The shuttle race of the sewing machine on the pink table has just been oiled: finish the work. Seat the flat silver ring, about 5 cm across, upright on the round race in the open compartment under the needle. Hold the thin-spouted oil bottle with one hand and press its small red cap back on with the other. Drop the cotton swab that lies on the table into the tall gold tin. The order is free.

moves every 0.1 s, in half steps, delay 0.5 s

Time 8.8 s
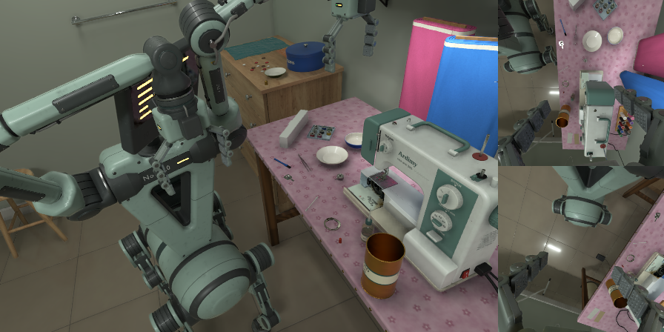C537 R461599370500600500583500556116e386554333 L550575435500600500583500556116e471540415

hold
Le506506489
Le513514472
Le519522460
Le524524458
L496502502500500500460e522524463
L480508514499494503460e505514478
L463518529496488506460e488502493
L442526545493484510460e475494503
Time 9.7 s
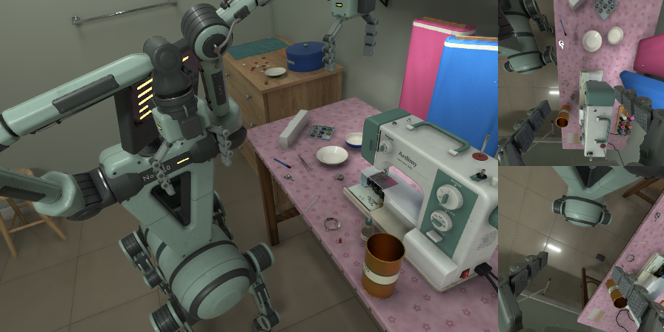C537 R461599370500600500583500556116e386554333 L550575435500600500583500556116e473543409

L426532554492482511460e475498498
L421534557493480512460e479500497
L421536557493478512466e480496505
L420536560493478512500
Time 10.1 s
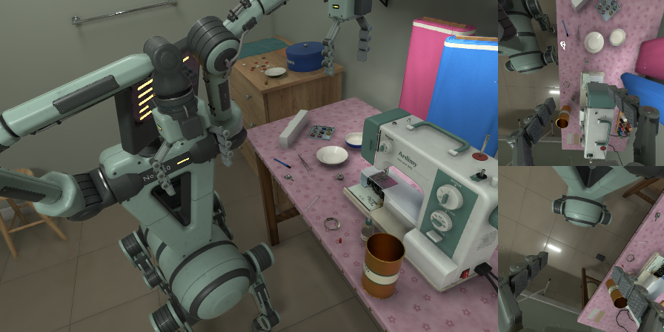C537 R461599370500600500583500556116e385554333 L545577438498600499580502559088e475546404

L419536562493478514500e501500502
L420536560493478514500e523506493
L422536559493478514500e533504495
L420536560493478514500e541500503
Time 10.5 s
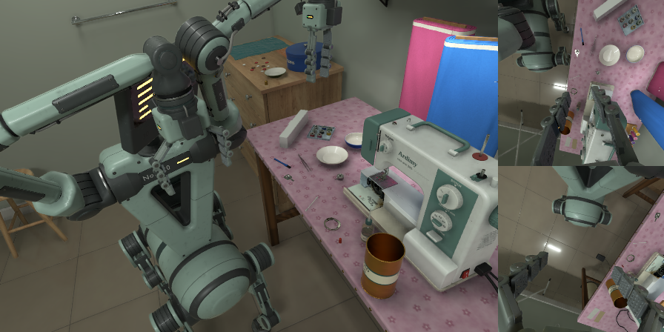C537 R461599370500600500583500556116e386554333 L529585450491599491570513570029e469545405

L423534558495480513500e534494517
L438528547496484511500e533494518
L454518533497488508500e536498512
L475510518e527502505
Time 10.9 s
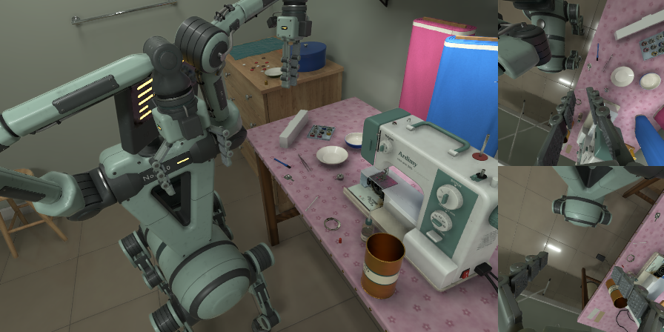C537 R461599370500600500583500556116e386554333 L511593463485597482555523580024e472545405

hold
hold
L500498500501500502500
hold
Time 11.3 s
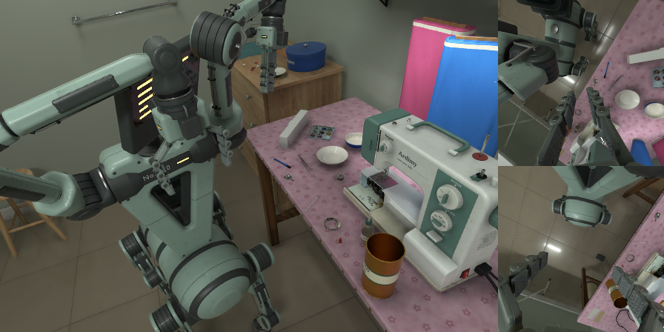C537 R461599370500600500583500556116e385554333 L497599473481595475543531585024e479544408

L501500502
L497502504499500503500
L490504507498498505500e518502505
L483506510498496505500e529504506
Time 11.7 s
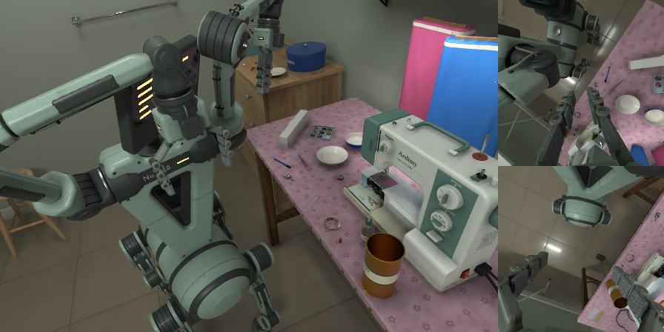C537 R461599370500600500583500556116e385554333 L496599474480595476542531585024e480544408

L477508513496496506500e535504508
L472508515495494509500e541504512
L467508515496492511500e549508515
L460508514495492513500e556510516
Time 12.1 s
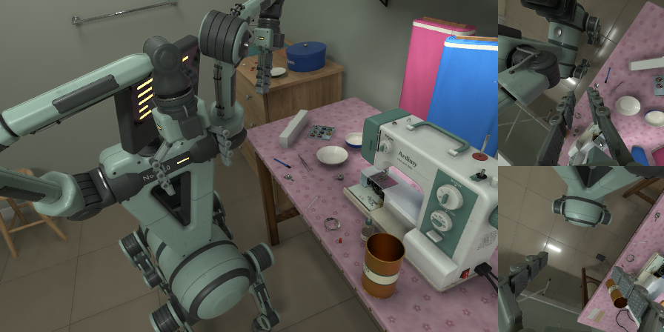C537 R461599370500600500583500556116e385554333 L495599474479594475542532585024e481544409

L455506512495490513500e563514521
L449504509493488514500e569518525
L446500503492486515500e575524529
L443496496492484517500e579530532
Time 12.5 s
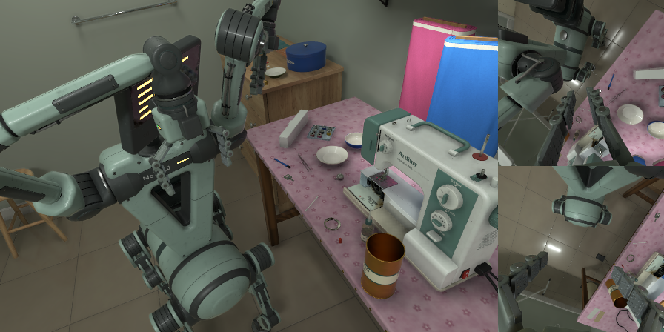C537 R461599370500600500583500556116e385554333 L489601478474592471535537586024e491545412

L441492488492484517500e581536535
L441488477493482514500e581542541
L445482468493480514500e581548546
L452478458493480514500e580554553
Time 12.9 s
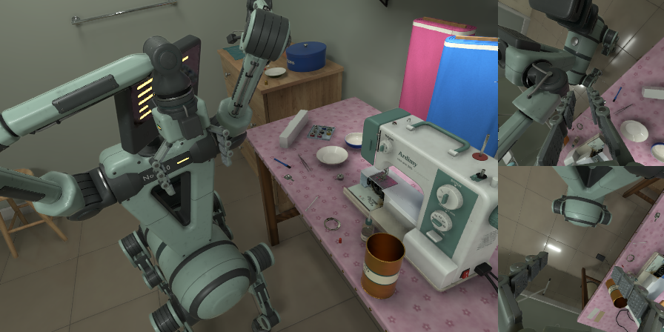C537 R461599370500600500583500556116e385554333 L478602480468587463523545586024e505549417

L458476449493478514500e576558559
L469474437494476511500e570564564
L480474430496474511500e565568569
L494476426498474510500e560572576
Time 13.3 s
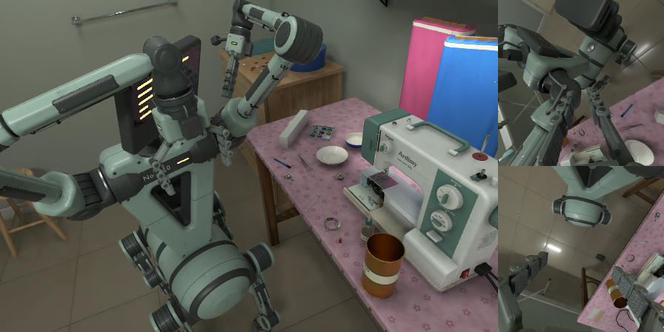C537 R461599370500600500583500556116e385554333 L465600475466582454505551586024e523557426

L508480423500474509500e551576580
L520488420503474507500e541578582
L534494422504474505500e533576584
L545502426506476504500e522574589
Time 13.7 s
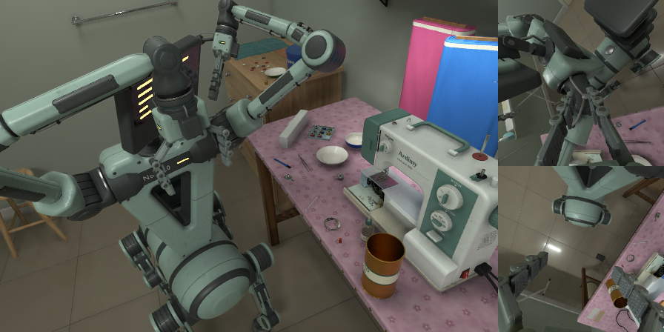C537 R461599370500600500583500556116e385554333 L458594462469578445485553584024e538570440

L555512433511478504500e513574589
L562522440512478503500e502570590
L566530452512480503500e493566589
L566536462515482504500e485560586
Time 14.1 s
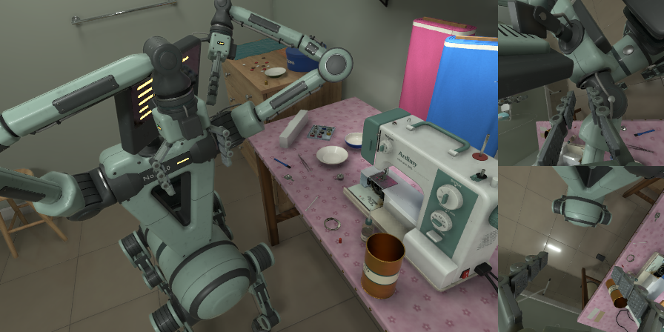C537 R461599370500600500583500556116e385554333 L461591446475578443469550581024e545582453

L566544471515484504500e480556580
L563550479515486504500e472550577
L558552488517488503500e468540573
L554554497515490504500
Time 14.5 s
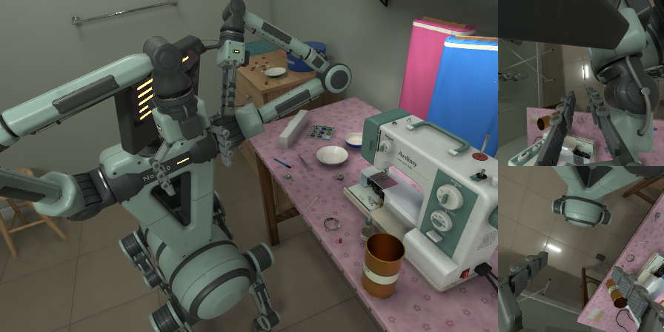C537 R461599370500600500583500556116e385554333 L473595432482583447455541579024e548598471

L546552503515492504500
L539550508513494505500
L532548512513494505500
L526544514511496506500
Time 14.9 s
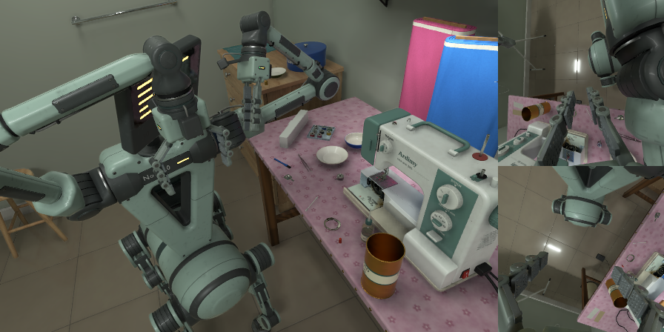C537 R461599370500600500583500556116e385554333 L489606426484589458444527578024e542612493

L522538514509498505500
L518532514508498503500
L510526513508498503500e484512514
L506520508505498502500
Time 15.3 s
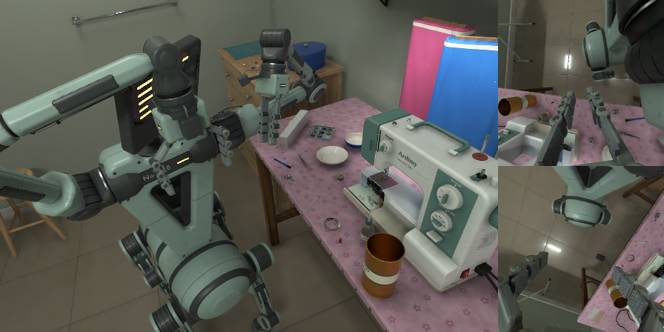C537 R461599370500600500583500556116e385554333 L498618428482593467439516578024e534619505

L504512505503498501500
L504506503
hold
hold
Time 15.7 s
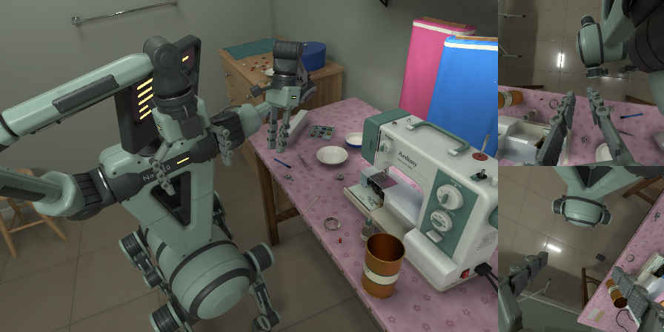C537 R461599370500600500583500556116e385554333 L502625430479594473438509578024e529621511

hold
L515520495505496497500
L535544490511492495500
L555568485517486494500
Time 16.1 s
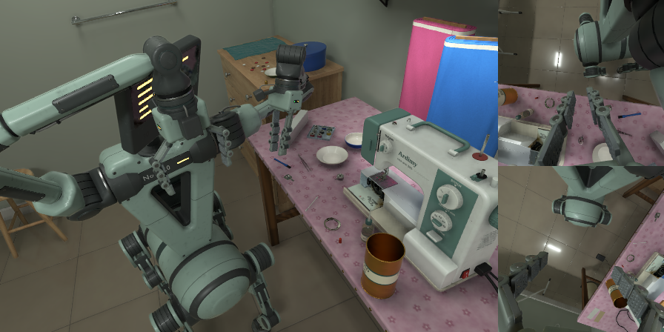C537 R461599370500600500583500556116e385554333 L503627431478594474437507578024e527623513

L569582483519482493500
L574590483521480492500
L570588485520482491500
L551582487516486492500
L530574493508490494500
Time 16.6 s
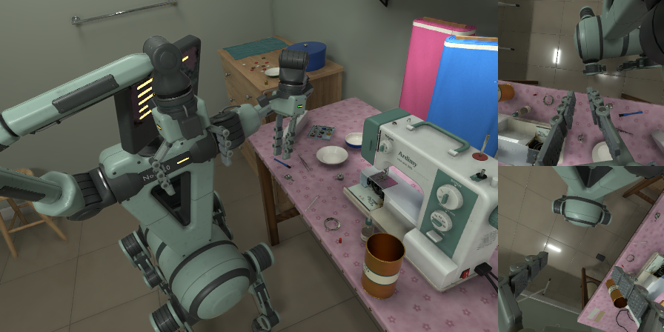C537 R461599370500600500583500556116e385554333 L508634430481596479434504575024e527622513

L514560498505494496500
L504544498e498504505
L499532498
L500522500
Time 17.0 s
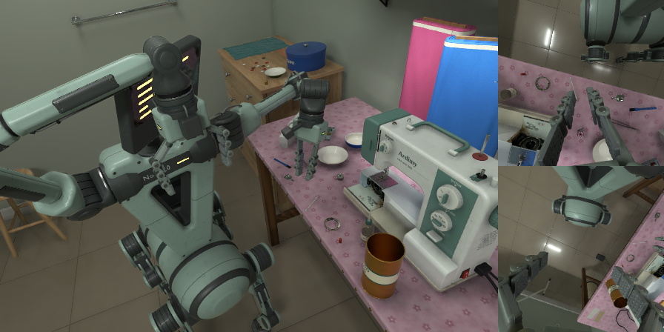C537 R461599370500600500583500556116e385554333 L523653426487599492425495566024e528619512

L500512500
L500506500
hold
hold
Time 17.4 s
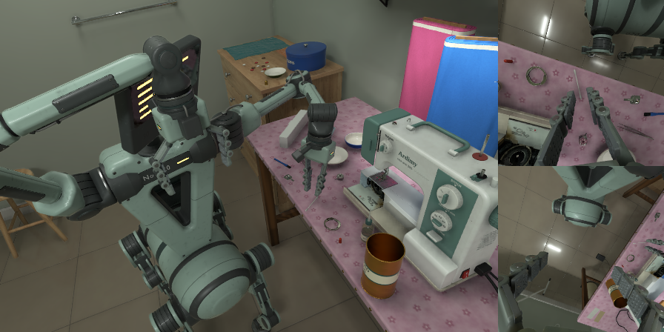C537 R461599370500600500583500556116e385554333 L525665425489599495422494563024e528619512

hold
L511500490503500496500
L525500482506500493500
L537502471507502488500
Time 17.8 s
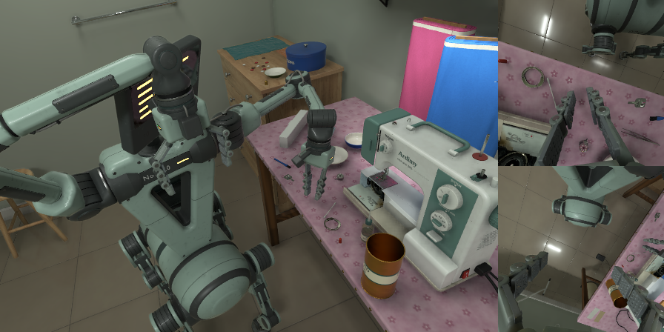C537 R461599370500600500583500556116e385554333 L525667425489599495422495563024e527619513

L544502466510502484500
L539500466509502487500
L532500474507502490500
L521500484505500491500
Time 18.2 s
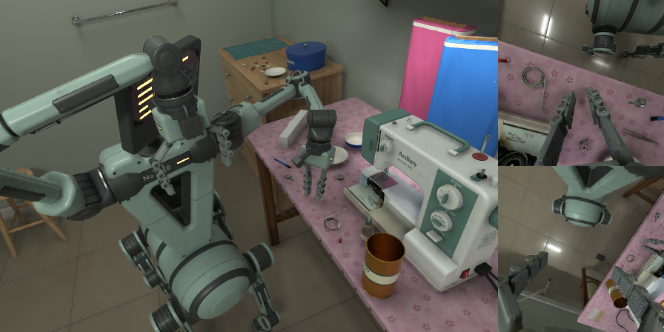C537 R461599370500600500583500556116e386554333 L527668424491600496422495563024e530618510

L515500489504500494500
L510500493
L505500496
L501500497499500498500
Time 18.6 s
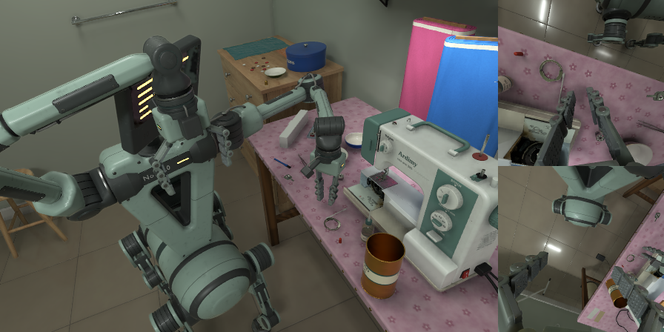C537 R461599370500600500583500556116e385554333 L535668418499600503423498564024e538619501

hold
L500500500
hold
hold
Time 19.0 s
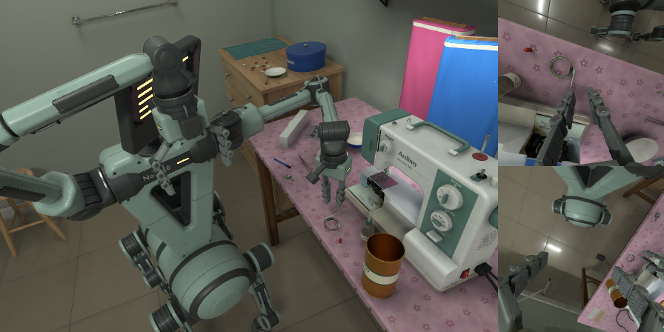C537 R461599370500600500583500556116e386554333 L538668415504600506423499564024e541619496

L504502498502510499494
L506504495503520496500
L508506489503530496500
L510506489503538496500
L512508488504540494500
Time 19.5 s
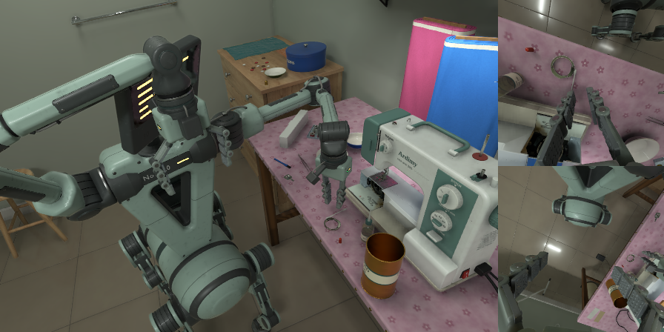C537 R461599370500600500583500556116e386554333 L539668415504600505423500564024e541619496

L510510489504538494500
L507512490503528496500
L505516496502516499500
L502518499
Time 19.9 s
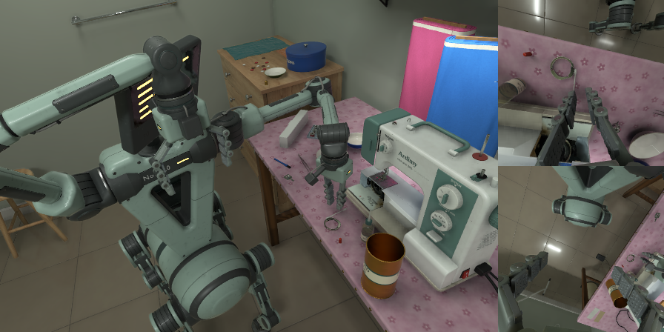C537 R461599370500600500583500556116e386554333 L540669413507600506436500576018e542619493

L500518500500502500482
L500510500
hold
hold
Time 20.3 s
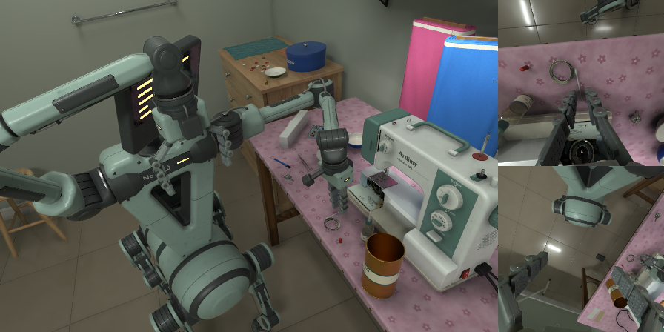C537 R461599370500600500583500556116e386554333 L542671411512599506456500590018e543620491

hold
hold
hold
hold
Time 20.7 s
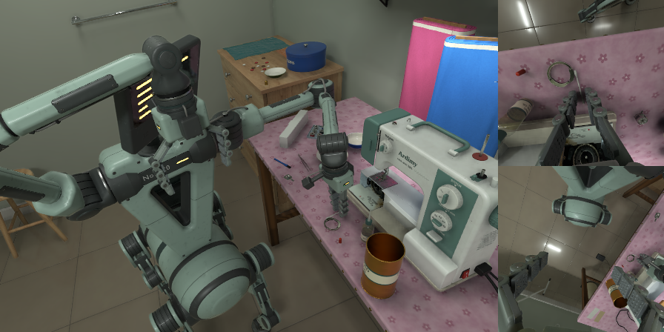C537 R461599370500600500583500556116e385554333 L542673411513599506458500591017e543620492

hold
hold
L500484500
L500460500502500499500
